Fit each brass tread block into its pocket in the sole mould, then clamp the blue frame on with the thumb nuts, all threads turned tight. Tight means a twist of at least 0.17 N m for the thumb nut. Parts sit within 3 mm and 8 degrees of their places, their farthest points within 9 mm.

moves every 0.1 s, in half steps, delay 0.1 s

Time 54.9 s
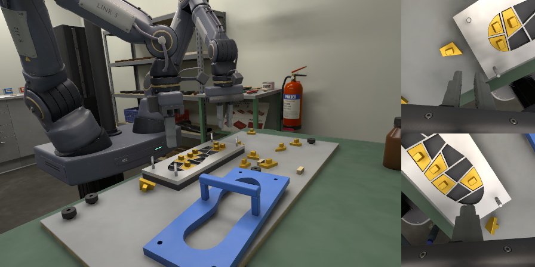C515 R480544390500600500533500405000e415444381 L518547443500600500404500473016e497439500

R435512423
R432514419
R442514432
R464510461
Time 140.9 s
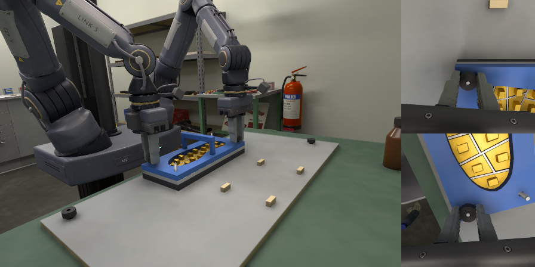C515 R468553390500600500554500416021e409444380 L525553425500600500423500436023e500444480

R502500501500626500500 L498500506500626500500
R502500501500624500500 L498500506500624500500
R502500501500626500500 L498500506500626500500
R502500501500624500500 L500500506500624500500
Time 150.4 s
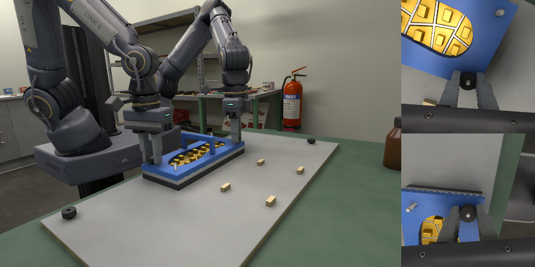C515 R469553390500600500412500547023e416437396 L525554425500600500537500593021e516453491

hold
hold
hold
hold
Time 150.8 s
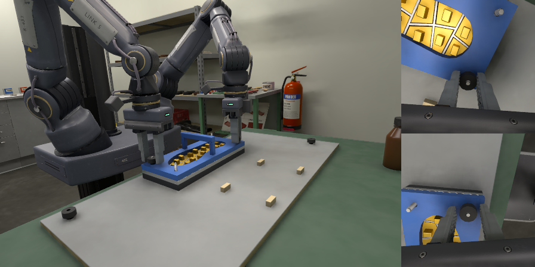C515 R469553390500600500413500549033e416437397 L525554426500600500538500592030e516453491

R498500499
R498498499 L498498499
R497486501 L498486499
R497474501500498500500 L499474502500498500500
R492468492500486500500 L507464503500490500500
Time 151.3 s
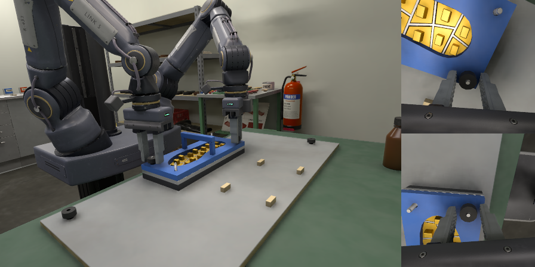C515 R469552390500600500413500549033e415437397 L525553425500600500539500592032e516453492

R484470482500468500500 L519468506500476500500
R470480463500438500500 L547480511500446500500
R458492450500410500500 L573490518500416500500
R450498440500392500500 L593498522500396500500
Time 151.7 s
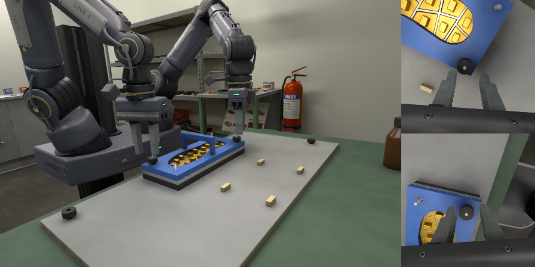C515 R466547387500600500404500528033e408436395 L529547427500600500521500598032e514451494

R448500439500388500500 L596500523500390500500
R446500438500386500500 L598500524500386500500
R448502439498388499500 L596500523500388500500
R448508437498386499500 L598508524500388500500
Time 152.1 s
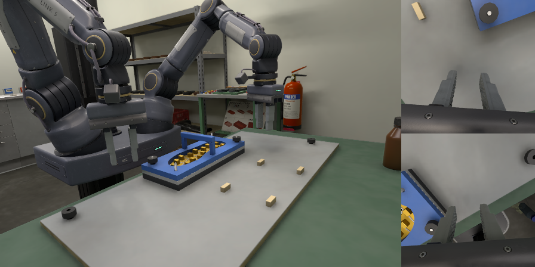C515 R455547374500600500411500454033e399437391 L549547431499600500448500585032e516452493

R448516437500384500500 L601518523501388498500
R448526437499384502500 L601528523501386498500
R448534437497386501500 L598534524500388500500
R454534446498398499500 L587534521500400500500
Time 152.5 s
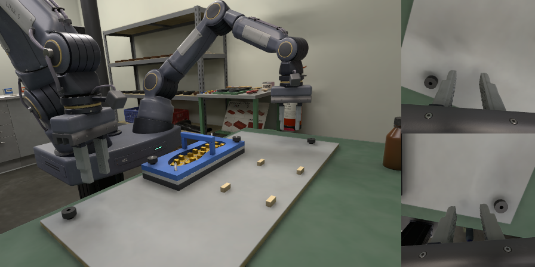C515 R445550361500600501472501404033e394438387 L570550436500600500402500521032e521459488

R457532452500410500500 L578534520501410498500
R474522469500442500500 L549522512501442498500
R487514486497470501500 L525512508500470500500
hold
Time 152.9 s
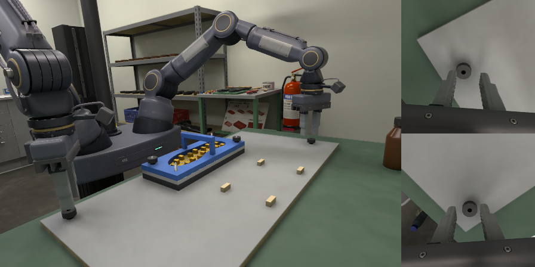C515 R437557351500600501531501405033e392441382 L585557439500600500408500462032e527468482

R497500501
hold
hold
hold
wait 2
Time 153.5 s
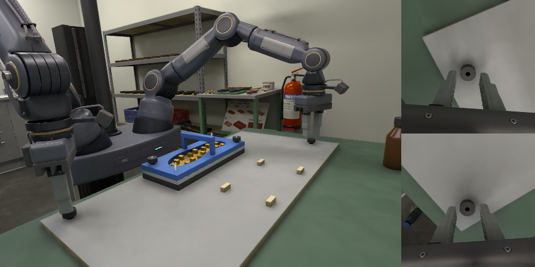C515 R437557350500600499535500407033e393441382 L586557440499600500409499458032e527469482

L497500501
hold
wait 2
R497512501 L500512500
R495524502 L501524498
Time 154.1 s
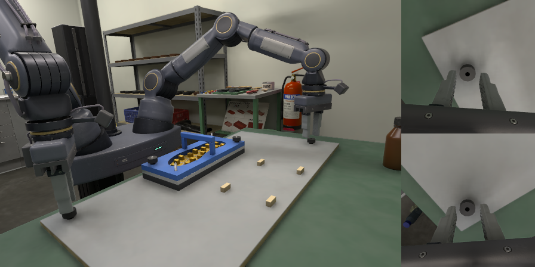C515 R437558350500600499535500406033e393441382 L586558439499600500409499458032e527469482

R497526503 L500526500
R497518501501500498467 L499518502501500498467
R499508502
hold
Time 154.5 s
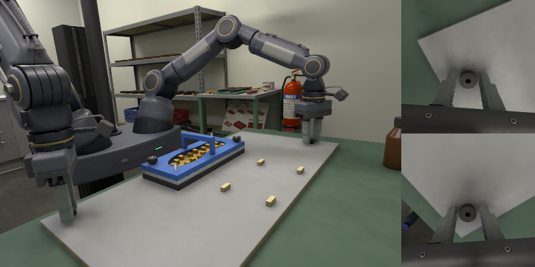C515 R436562350500600500535500407033e394443379 L586562439500600500409500458032e528471481

R499500502
hold
hold
R499498502 L500496500
R499488502 L498488499
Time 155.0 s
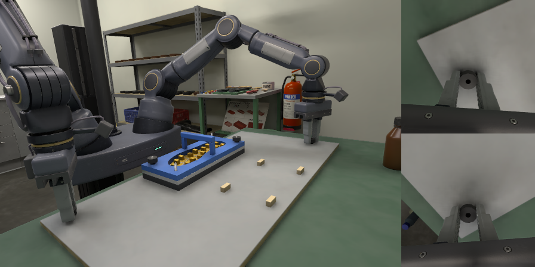C515 R436562351501600500536500407023e394443379 L586562439500600500409500458023e528471481

R503474503500494500500 L494474500500496500500
R515444511500474500500 L478444501500480500500
R531422520500448500500 L455422503500458500500
R550426530500420500500 L423424502498428499500
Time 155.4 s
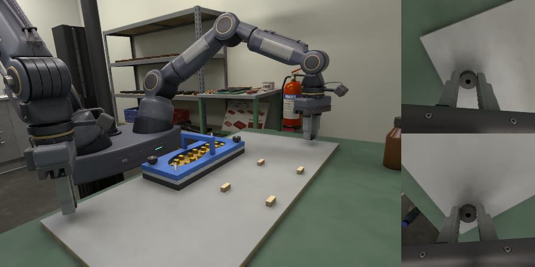C515 R438557351500600500542500409023e392441382 L585557439500600500412500453023e526467482

R564446538500400500500 L397446502499404502500
R572472541500388500500 L383472500499392502500
R572490541500388500500 L383490500499390502500
R573498544500386500500 L378498501500386500500
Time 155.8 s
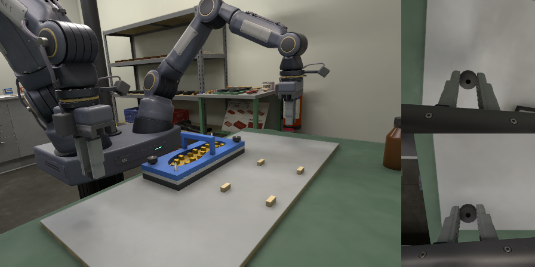C515 R450546358500600500588500453023e392440384 L566546439500600500454500411023e513451485

R573500544500388500500 L379498503502384501500
R569500542498390499500 L382498502501386503500
R573500544499386497500 L379498503499386502500
R573498544501386498500 L377498502499386502500
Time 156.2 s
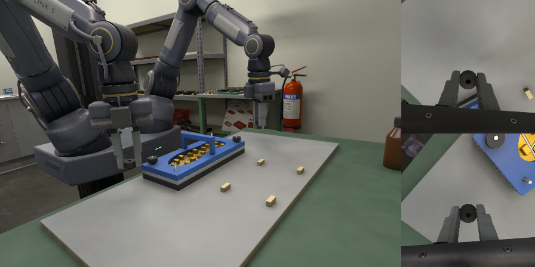C515 R465546367499600500595501530023e400444378 L542546439500600500531500405023e497441485

R571498543500388500500 L380498501500386500500
R564498538500398500500 L386500502500390500500
R556500532500412500500 L395500501500398500500
R535506521501442498500 L421504501499426502500e462490503
